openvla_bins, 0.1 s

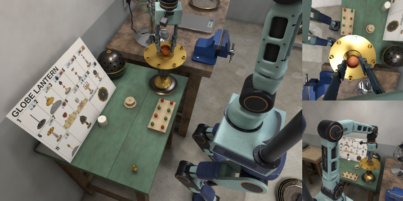R 62 -229 881, 0 61 79, -100 3 -2, 45. Camera 799, 0 -61 -79

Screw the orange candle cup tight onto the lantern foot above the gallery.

128 128 128 129 152 158 72
